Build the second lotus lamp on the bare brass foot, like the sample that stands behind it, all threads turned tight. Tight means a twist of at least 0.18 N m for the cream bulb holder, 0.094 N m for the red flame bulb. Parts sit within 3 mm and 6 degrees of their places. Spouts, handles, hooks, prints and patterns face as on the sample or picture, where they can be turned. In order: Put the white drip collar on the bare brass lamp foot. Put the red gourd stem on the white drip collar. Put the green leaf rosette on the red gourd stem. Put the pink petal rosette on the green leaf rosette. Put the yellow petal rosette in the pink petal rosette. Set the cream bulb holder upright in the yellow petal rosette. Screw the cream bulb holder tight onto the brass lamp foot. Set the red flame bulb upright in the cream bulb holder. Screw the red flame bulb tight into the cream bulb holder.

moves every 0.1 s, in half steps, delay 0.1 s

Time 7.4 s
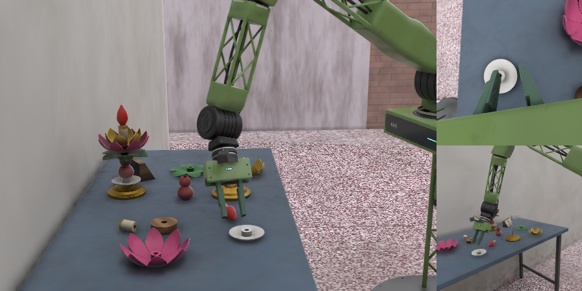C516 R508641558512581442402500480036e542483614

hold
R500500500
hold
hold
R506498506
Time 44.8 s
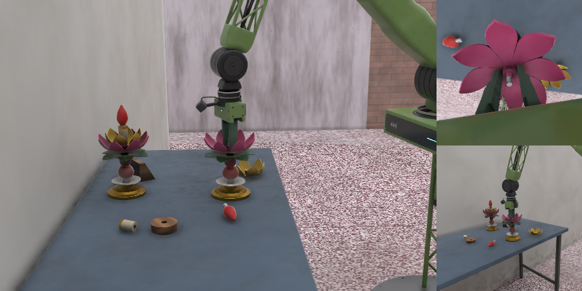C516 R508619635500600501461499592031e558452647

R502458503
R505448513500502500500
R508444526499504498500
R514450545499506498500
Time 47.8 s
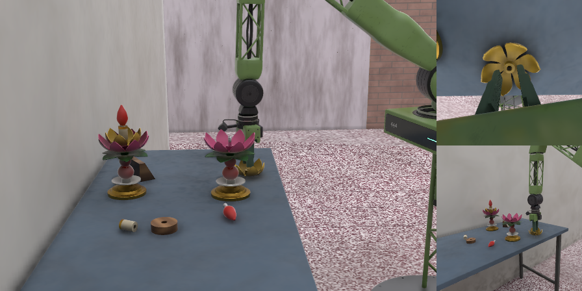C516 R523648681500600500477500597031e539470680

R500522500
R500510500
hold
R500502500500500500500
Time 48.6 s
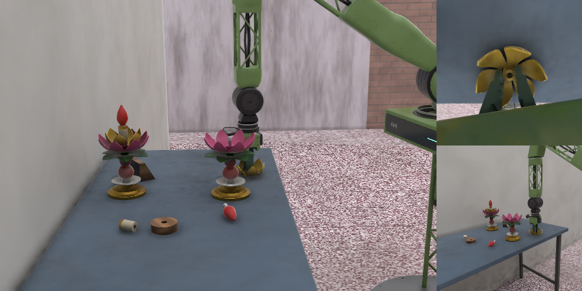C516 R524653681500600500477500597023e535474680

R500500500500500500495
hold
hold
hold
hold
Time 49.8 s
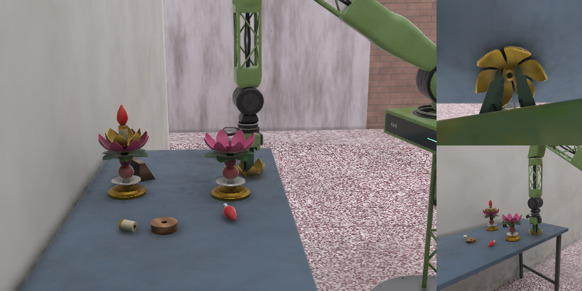C516 R524653681500600500477500597022e535474680

R499454498
R498432497501500502500
R498410492499500503500
R496398489499500503500
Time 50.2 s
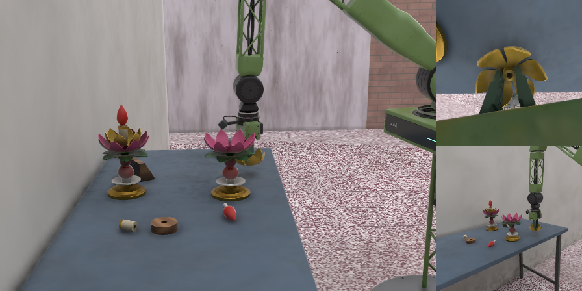C516 R524641681499600501477499597022e542466680

R491394480500498504500
R487396473501496506500
R485400462500496507500
R481406451499494505500
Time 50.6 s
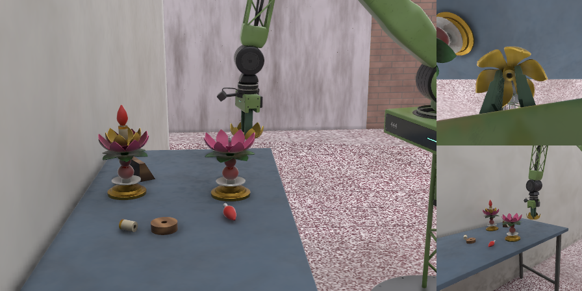C516 R521618676495600501476498597022e559448676

R477416437500490504500
R473430425499488503500
R471450413498486501500
R468468405500486500500
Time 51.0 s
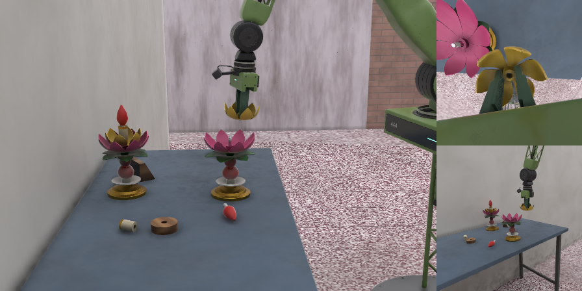C516 R516601661492600500468498595022e574436667

R469492402500486496500
R471512410500488493500
R477528428501490490500
R485532446502492492500
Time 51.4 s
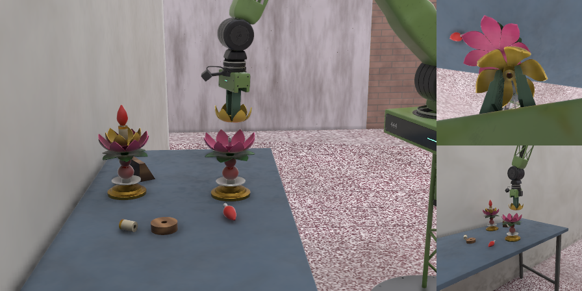C516 R509601641496600500459499591022e573438655

R492526470500496496500
R496518486499498498500
R498508497
hold
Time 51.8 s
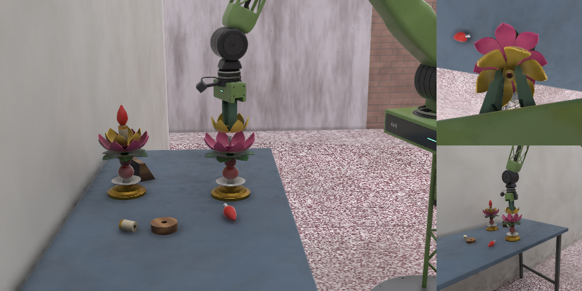C516 R508606635500600500456500590022e567444649

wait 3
R500502500
R500508500
R500514500
R500518500501500502500
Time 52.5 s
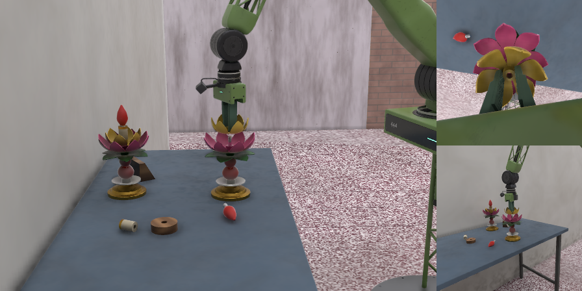C516 R508607635500600500456500590022e566444649

R500522500
R500526500
R500528500
R500526500
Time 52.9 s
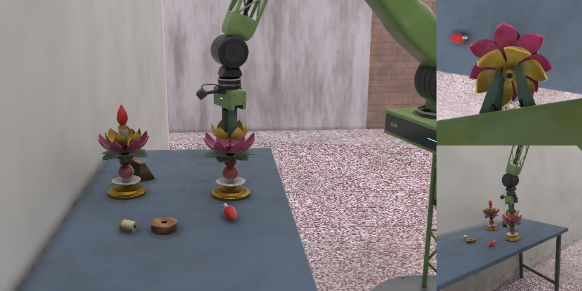C516 R508611635499600501456499590022e563447648

R500518500
R500510500
hold
hold
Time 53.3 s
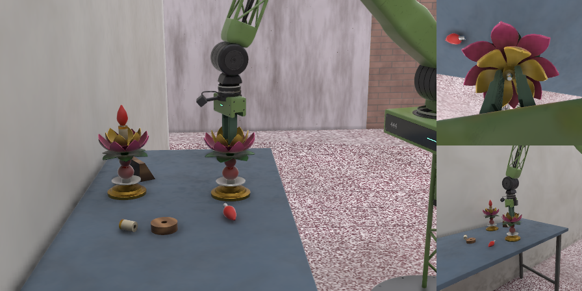C516 R508616635499600501456499590022e560450647

R500500500500500500510
R500500500500500500509
hold
hold
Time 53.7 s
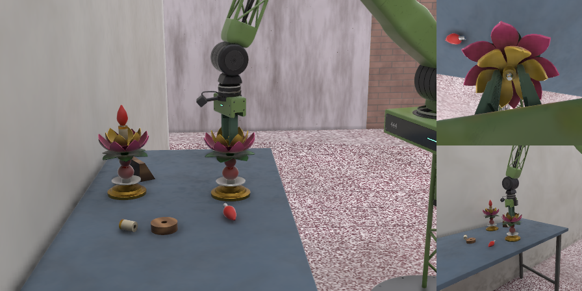C516 R508616635499600501456499590031e560450647

hold
R500492500
R500482500498496501500
R497464495497484499500
R490448490497472499500
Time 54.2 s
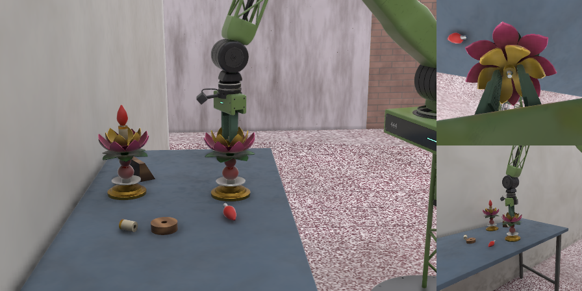C516 R508613635499600500454499589031e562448648

R474442478496460500500
R459446466494448501500
R442466451496444500500
R431484440496444500507
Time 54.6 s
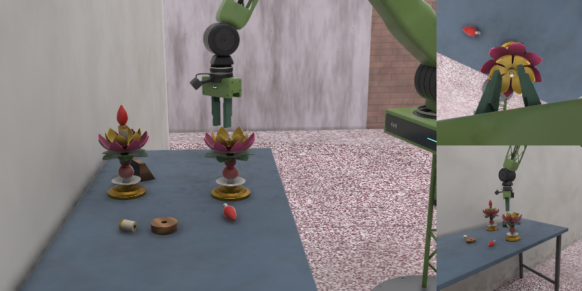C516 R501601629499600496427502569031e567444648

R424504436493444500500
R424516436493444500500
R425526437494444501500
R426534436494442501500
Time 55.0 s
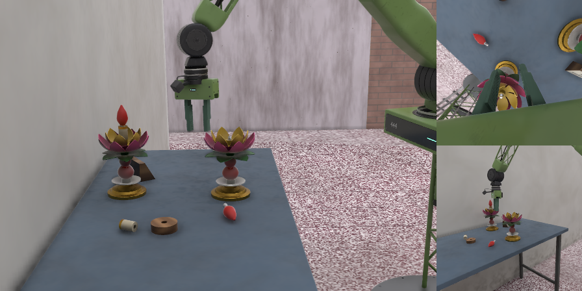C516 R484602616502600492406505532038e559452642

R427540438493442500500
R427544438493444500500
R428546440494444501500
R432548442494444501500
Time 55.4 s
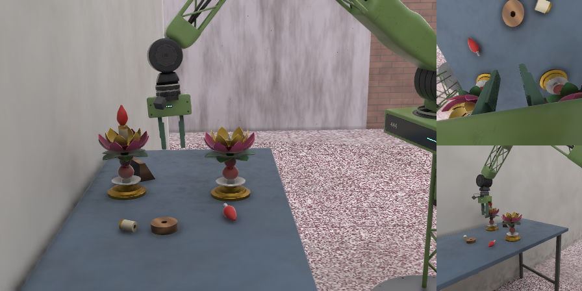C516 R468611602507599490401506489038e547467635

R434552441494444501500
R435556443494444501500
R436558445494444501500
R437560446494444501500
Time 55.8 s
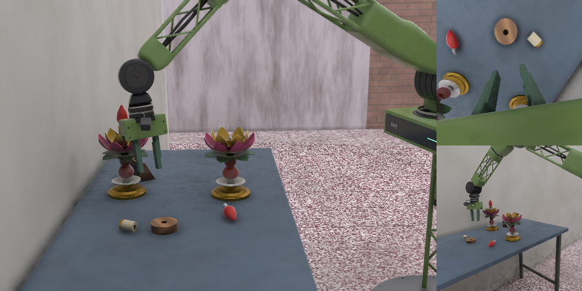C516 R454622590511599489414504449038e535487627

R443562450493444500500
R450564453493446500500
R462560462494456501500
R474550471495468503500
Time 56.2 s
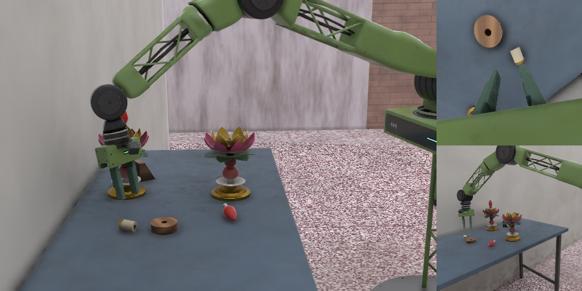C516 R442636579516598490442502418038e525510620

R485532486497482502500
R493520492
R498508497
hold
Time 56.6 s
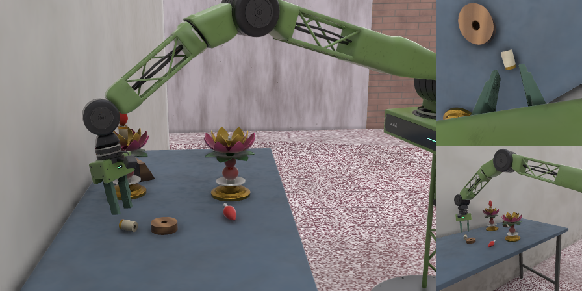C516 R439642576517598491452500412038e521521617

hold
R502508499
R503518498500498500500
R505532497
R507538496
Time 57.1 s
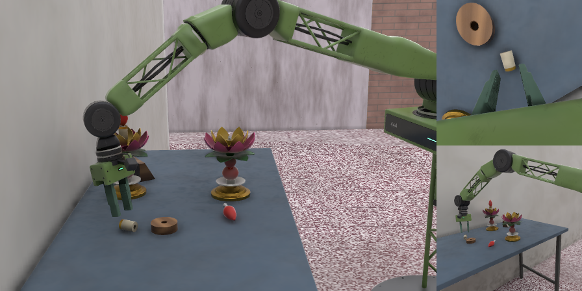C516 R439644576517598491452500412038e521522617

R506538494
R504532495
R503522498
R502512499
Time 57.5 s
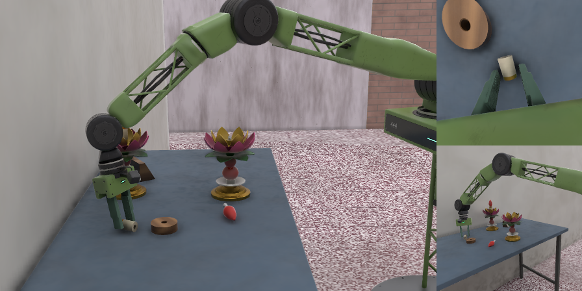C516 R440652575517598491453500412038e520526615

hold
R500502500500500500484
hold
hold
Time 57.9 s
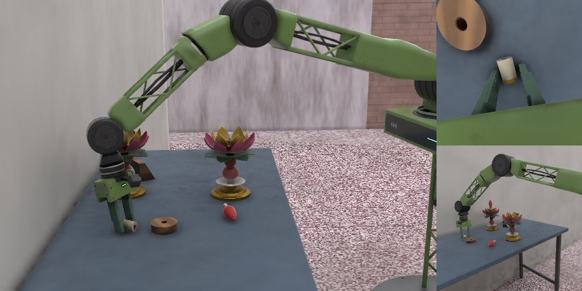C516 R441653575517598491453500412038e520527615

hold
R500500500500500500494
hold
hold
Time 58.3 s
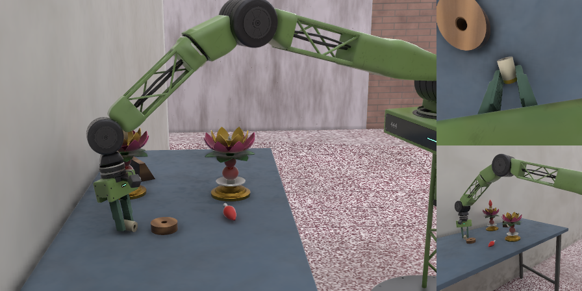C516 R441653575517598491453500412025e520527615

R500490500501500502500
R501480502504502502500
R506460510509504508500
R514444520516506516500
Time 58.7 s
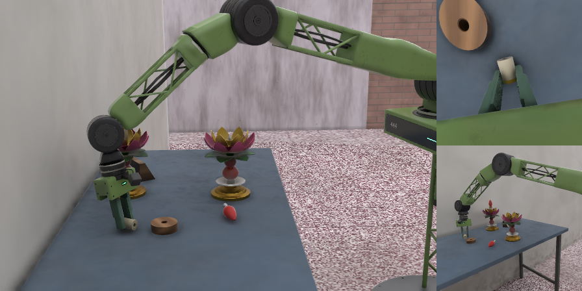C516 R441651575516598492452500412025e520525615

R526426533523510524500
R535420545528512525500
R544420553531514526500
R549424557532514528500
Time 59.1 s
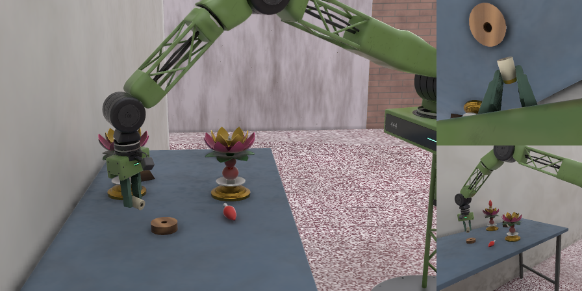C516 R446637582501600507446506416025e530504613

R554428561530514529500
R555428563530514529500
R559430563532514528500
R560434565532514528500
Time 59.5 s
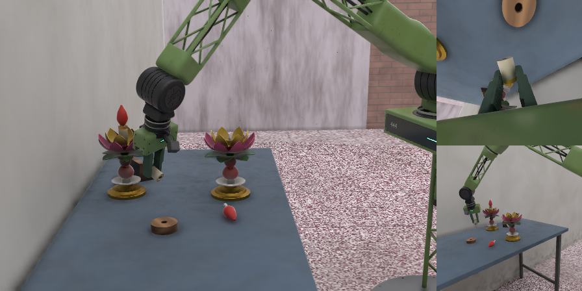C516 R457621594482594529435511424025e544482612

R562434568532514528500
R565434569532514528500
R568438569533514529500
R568442569533514529500
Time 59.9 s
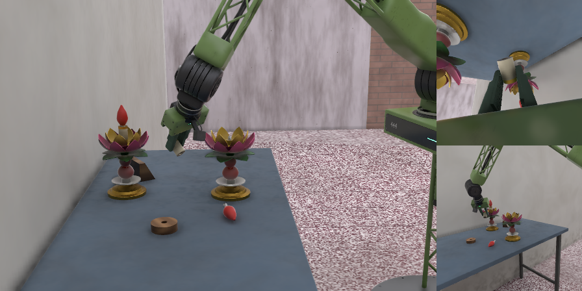C516 R471607608468580551426512434025e556468611

R570444570532516528500
R574450573532516528500
R576458572533514529500
R577470569533514529500
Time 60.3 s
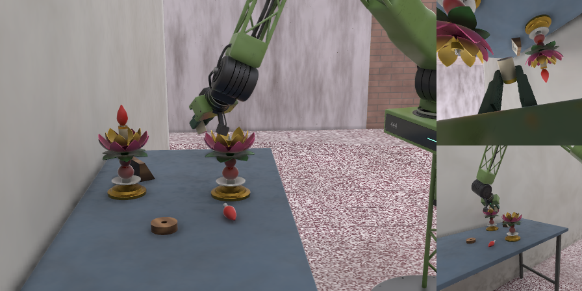C516 R487595623459558571417510444025e565460609

R569488564532516528500
R561508557530516529500
R544526540526512524500
R530532524519510517500
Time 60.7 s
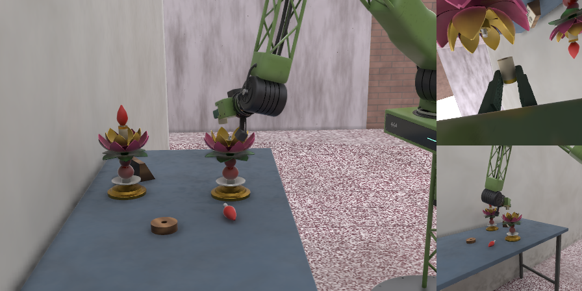C516 R502592637457531585411503455025e563464605

R516528512512506509500
R506520506
R502510503
hold
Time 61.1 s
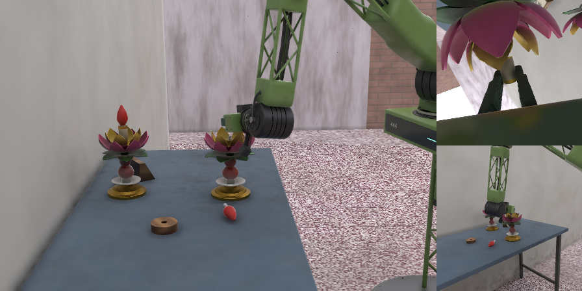C516 R506598640459519589409499458025e557474600

hold
hold
R500504500
R500506500
R500510500
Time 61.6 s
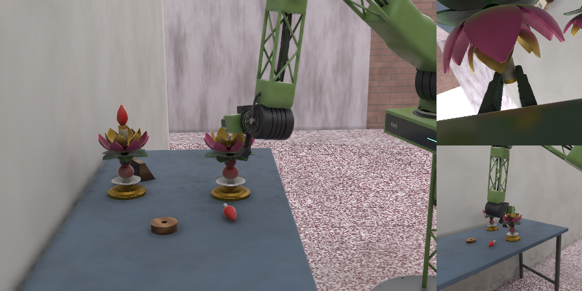C516 R506598640459519589409499458025e557475600

R500514500
R500514500
R500512500
R500508500
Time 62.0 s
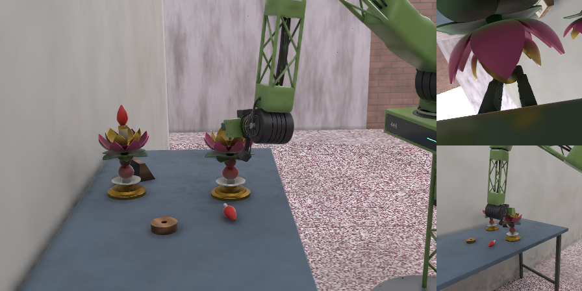C516 R506601640459519589409500458025e555477599

R500506500
hold
hold
R500502500500502500512
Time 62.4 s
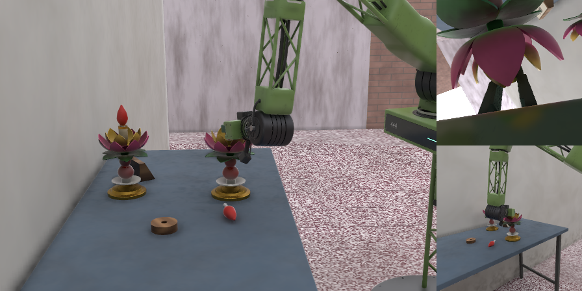C516 R506602640459519589409499458025e555478598

hold
R500502500500500500500
hold
R500500500496500498500
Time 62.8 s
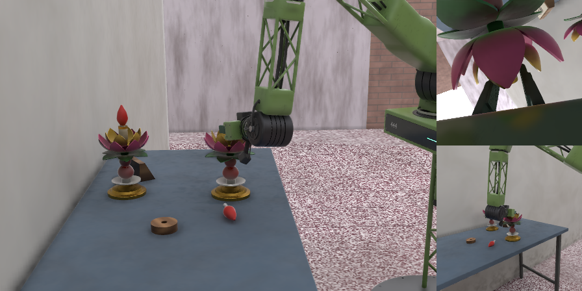C516 R506603640459519589409499459037e555478598

R500502500488500495500
R500504500478500490500
R500508500465500483500
R500512500456500479500
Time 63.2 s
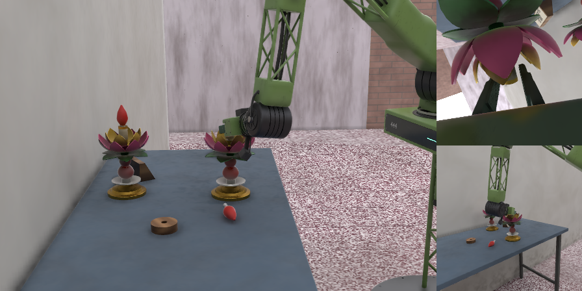C516 R506603640461532586409500459037e557474601

R502512499450500478500
R502512496449500476500
R504510495449500476500
R503510494449500476500
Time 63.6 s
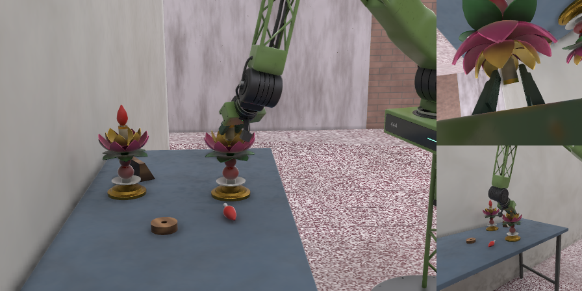C516 R506606640469566568409500459037e563459614

R502510492450500478500
R502508492453500479500
R504506491456500479500
R505506493461500481500
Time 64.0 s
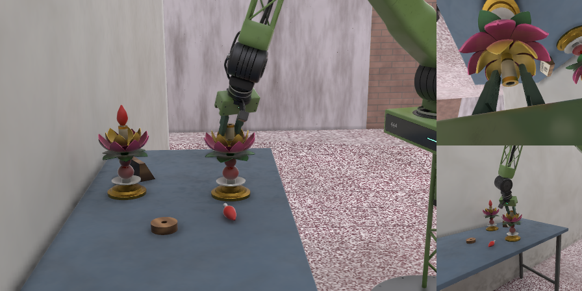C516 R507608638482590540409500459037e567449630

R503504494466500485500
R501504495471500486500
R502502496474500487500
R503504494475500489500
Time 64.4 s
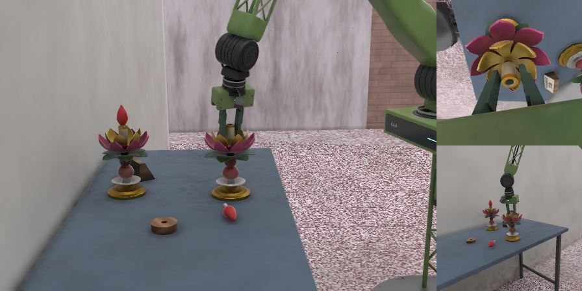C516 R507609636492598518409500459037e567446641

R504502495478500490500
R502500496481500490500
R501500497487500494500
R501502497494482497500
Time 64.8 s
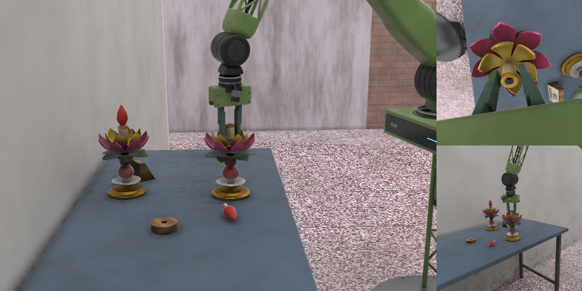C516 R508609636499600502409500459037e565446647

R501502497496452498500
R501500502499430498500
R501500502500422500500
R502500499500420500500
